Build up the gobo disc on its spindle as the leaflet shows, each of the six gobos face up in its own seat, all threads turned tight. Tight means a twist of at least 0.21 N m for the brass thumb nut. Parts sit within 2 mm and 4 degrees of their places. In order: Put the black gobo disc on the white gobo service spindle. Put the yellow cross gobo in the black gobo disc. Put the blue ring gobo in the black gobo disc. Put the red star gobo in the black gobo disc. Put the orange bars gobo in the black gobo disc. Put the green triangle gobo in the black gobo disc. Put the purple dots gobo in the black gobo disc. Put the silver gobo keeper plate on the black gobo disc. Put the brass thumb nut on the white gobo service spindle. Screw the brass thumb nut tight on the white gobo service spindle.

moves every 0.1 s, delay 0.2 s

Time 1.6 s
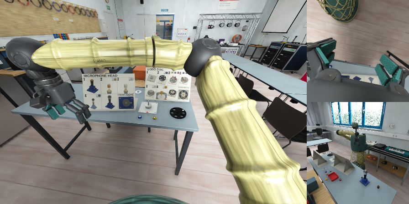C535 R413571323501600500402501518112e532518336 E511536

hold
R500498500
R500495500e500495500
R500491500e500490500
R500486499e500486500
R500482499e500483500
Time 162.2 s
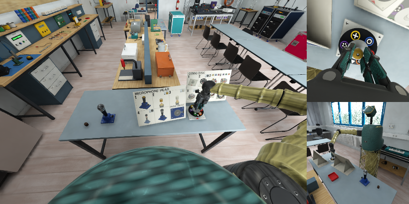C550 R589675383500600499600500495026e665575300 E490550

R499503502501516501500
hold
hold
R499503502500500500521
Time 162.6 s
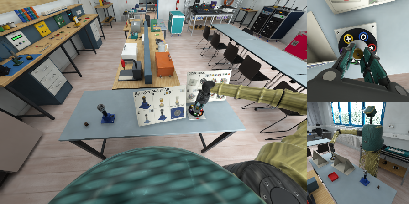C550 R589675383500600500592500461026e665575300 E490550

Re501504499
hold
hold
R500498499501499500500
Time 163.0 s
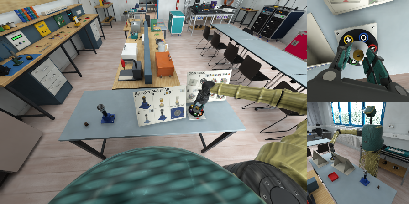C550 R589676383500600499592500461048e664575299 E490550

R499499499501489500500
R499500500500477500500
R499500500500464500500
R500500500500455500500
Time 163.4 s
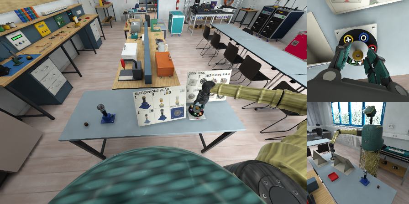C550 R589676383500600500597500477047e665575299 E490550

R500499499500451500500e500502499
R499499500500449500500
R499500500500450500500
R499500500500450499500
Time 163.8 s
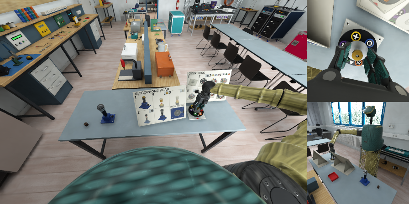C550 R589675383500600500592500538048e665575299 E490550

R499499500500449499500
R499499499500449500500
R499500499500450500500e500501498
R500499500500449500500
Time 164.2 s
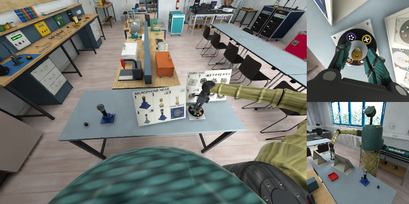C550 R589675383500600500531500595047e665574300 E490550

R500500500500449500500
R499500500500449500500
R499499499500450499500
R499499499500450499500e500502499
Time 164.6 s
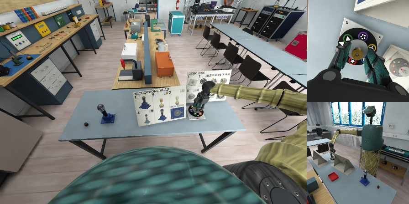C550 R589676383500600500465500594047e664574300 E490550

R499499500500450500500
R500500500500450500500
R500499500500452500500
R499500499500461500500
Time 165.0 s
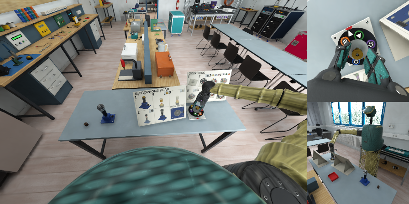C550 R589675383500600500406500535048e664574300 E490550

R499500500500473500500
R499499500500486499500
hold
R499500500500500500500
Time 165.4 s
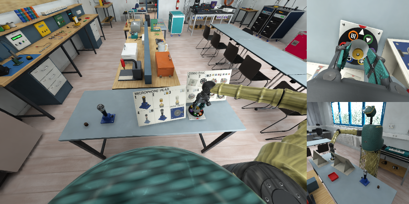C550 R589676383500600500400500495047e664574300 E490550

R499500499500501500460
R500500499500500500460
R500499500500500500460
R499499500500500500466
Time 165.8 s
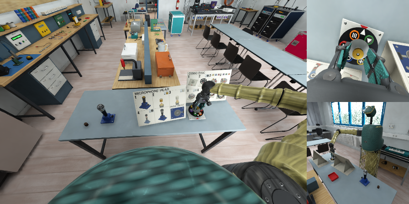C550 R589676383500600500400500493043e664574300 E490550

hold
hold
R499499500500504500500
R499499500500514500500
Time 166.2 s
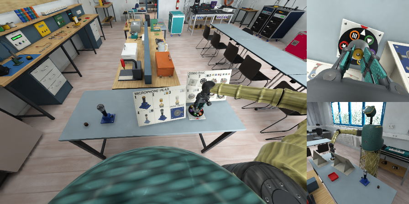C550 R589676383500600500400500494027e664574300 E490550

R499499500500525500500
R499499500500538500500
R499499500500547500500e500503498
R499499500500550500500
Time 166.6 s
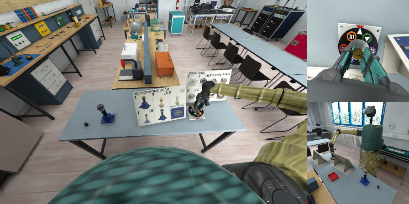C550 R589676383500600500407500538027e664574300 E490550

R498499500500551500500
R497499501501551500500
R497499501501551501500
R497499501501551501500
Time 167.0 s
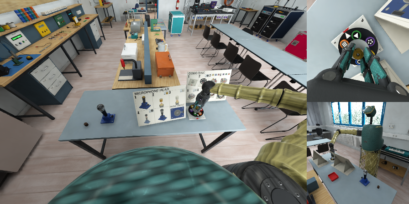C550 R589676383501600500450501587027e664574300 E490550

R497499502500551501500e500503499
R497499502501551501500
R497499502501551500500
R497499502501551500500
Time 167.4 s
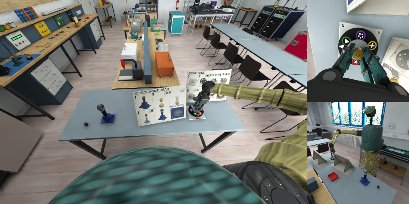C550 R589675383500600499524500597026e664575300 E490550

R497499503501551500500
R498499503501551501500
R498499503502551500500
R498499503502551500500e500503498
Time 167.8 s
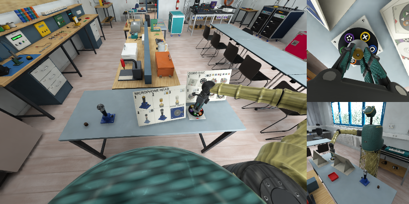C550 R589675383500600499584501554026e664574300 E490550

R498499503501551500500
R499499503501547500500
R499499503501537500500
R499499503501525500500
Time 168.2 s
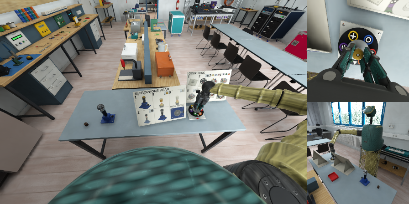C550 R589676383500600499597500476026e664575300 E490550

R499499503501512500500
hold
hold
R500499503501499500521
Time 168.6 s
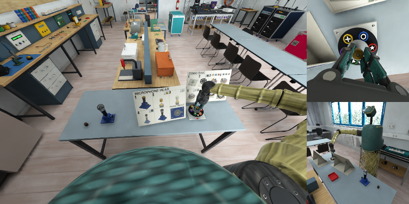C550 R589676383500600499592500460026e664575300 E490550

hold
R499499501501500500500
hold
R500499499500499500500
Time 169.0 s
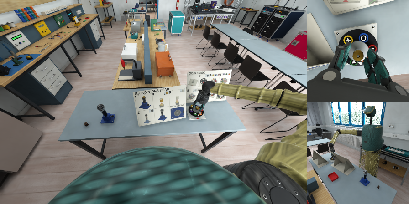C550 R589676383500600500592500461047e665575299 E490550

R500499499500490500500
R499500500500478500500
R499500500500465500500
R499499500500455500500e500502499
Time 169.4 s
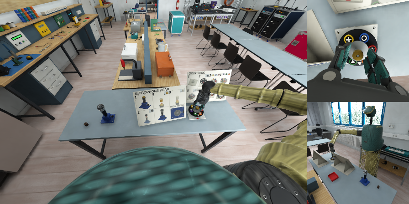C550 R589676383500600500598500482047e665575299 E490550

R499499500501450500500
R500500499501449499500
R500499500500450499500
R499499500500449500500
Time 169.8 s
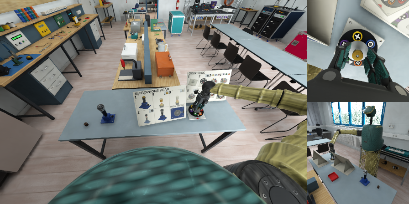C550 R589676383500600500584500554047e665575299 E490550

R499499500500450500500
R499499500500450500500
R499500500500450500500e499502500
R499500500500449500500
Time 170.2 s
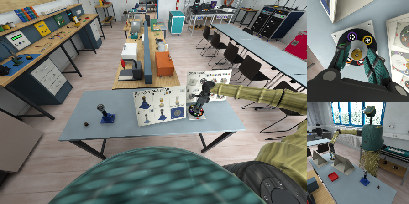C550 R589676383500600500533500594047e664574300 E490550

R500500499500449499500
R500499500500450499500
R499499500500450500500
R499499500500450500500
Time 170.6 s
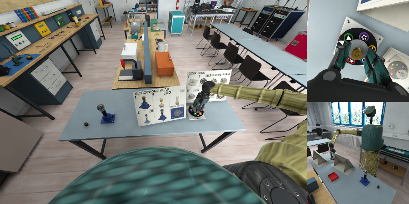C550 R589676383500600500458500591047e664574300 E490550

R499499500500449500500e500501499
R499500500500450499500
R500500499500452499500
R499499500500460500500
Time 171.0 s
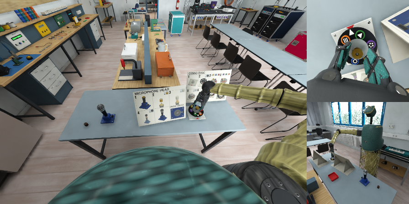C550 R589676384500600500404500528047e664574300 E490550

R499499500500472500500
R500500499500485500500
R500500499
hold
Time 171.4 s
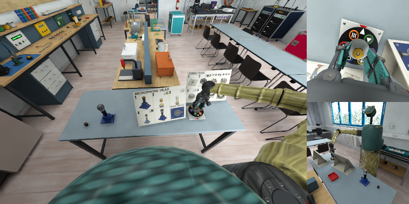C550 R589676383500600500400500494047e664574300 E490550

R499499500500501500460
R499499500500501500460
R499499500500500500460
R500499500500500500472
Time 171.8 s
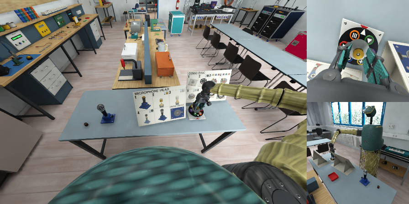C550 R589676383500600500400500494028e664574300 E490550

R500499500500503500500
R500499500500512500500
R499499500500524500500
R499499500500537500500e500503499
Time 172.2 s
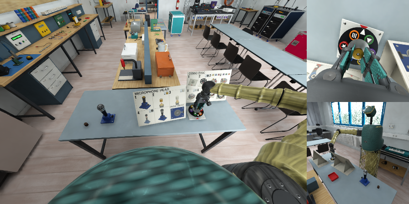C550 R589676383500600500400500506027e664574300 E490550

R499499500500546500500
R499499499500550500500
R498499500500551500500
R497499500500550500500
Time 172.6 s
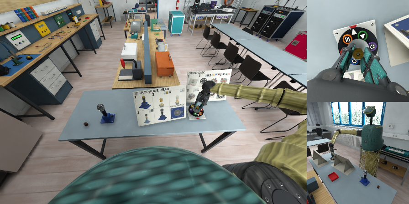C550 R590675383500600500421500561027e664574300 E490550

R497499500501550500500
R497499501501551501500
R497499501501551501500
R497499501501550501500
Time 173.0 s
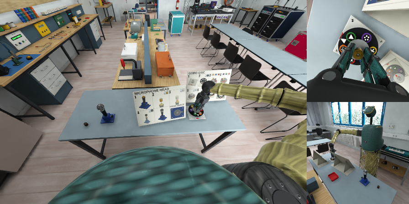C550 R590675383500600500494500600027e664573300 E490550

R497499501501551500500
R497499502501551500500
R497499502501550501500
R497499502501550501500
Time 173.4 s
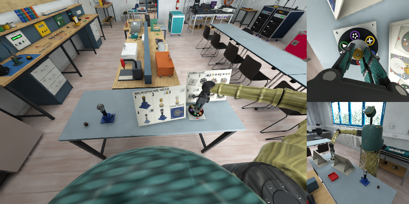C550 R589675383501600499565500576026e664573300 E490550

R497499502501551500500
R497499502501552500500
R498499501501550500500
R499499501501547500500
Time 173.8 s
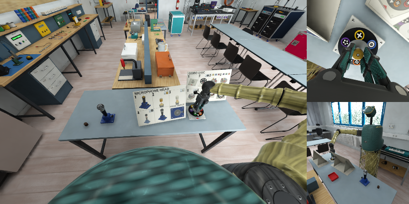C550 R589675383500600499598500519026e664573300 E490550

R499499501501537500500
R499499501501526500500
R499499501501513500500
hold
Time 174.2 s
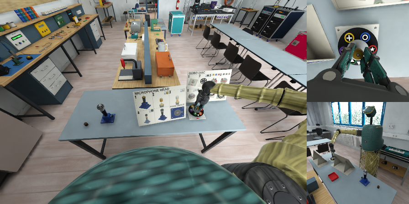C550 R589675382500600499592500461026e664573300 E490550

hold
R499499501501500500521
hold
hold
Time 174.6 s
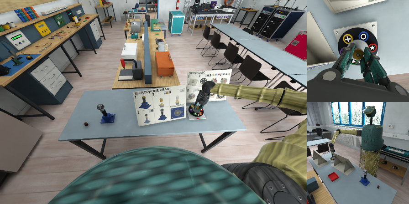C550 R589675383500600499592500460027e664573300 E490550

hold
R499499500500495500500
R499500500500485500500
R500500500500473500500
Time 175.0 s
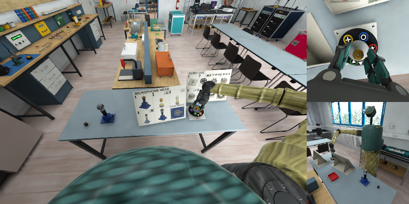C550 R589675383500600500593500463048e664573300 E490550

R500500500500461499500
R499499500500453499500
R499499500500450500500
R499499500500450500500
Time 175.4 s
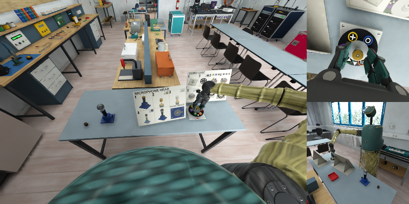C550 R589675383500600500599500517048e664572301 E490550

R500500499500450500500e501502500
R499500500500449500500
R500500500500449500500
R499498501500450500500
